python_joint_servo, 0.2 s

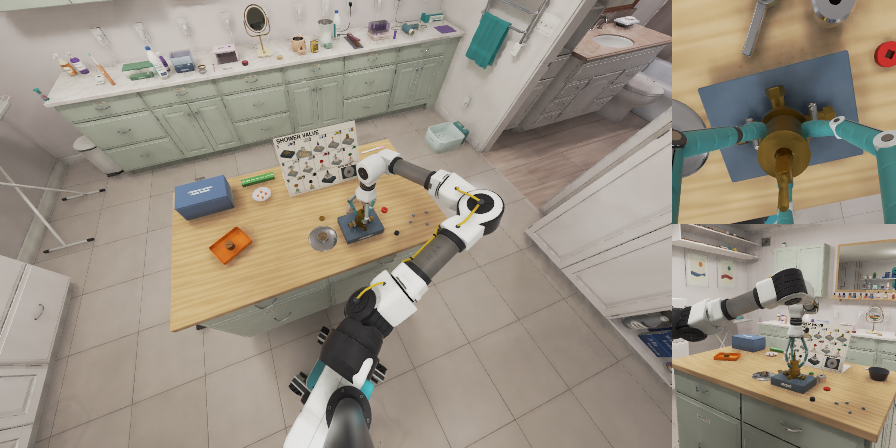R joints 49 124 -62 102 -70 75 -26, 251 -617 985, 0 1 -100, -99 -13 0, 38, tips 0 -25 198, 22 12 199, -21 14 199. Torso joints 328. Base. Head -59 58. Camera 55 -71 1838, 27 -45 -85, -85 -52 0
arm.servo_j([0.863, 2.160, -1.088, 1.787, -1.214, 1.316, -0.445])
arm.gripper.move(0.038)
arm.move_thumb(0.000, -0.025, 0.198)
arm.move_index(0.022, 0.012, 0.199)
arm.move_middle(-0.021, 0.014, 0.199)
torso.move(0.328)
base.move(0.000, 0.000, 0.000)
head.move(-1.025, 1.014)

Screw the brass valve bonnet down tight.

arm.servo_j([0.787, 2.190, -1.072, 1.791, -1.167, 1.262, 0.050])
arm.gripper.move(0.023)
arm.move_thumb(0.000, -0.001, 0.190)
arm.move_index(-0.010, -0.005, 0.186)
arm.move_middle(0.010, -0.006, 0.186)
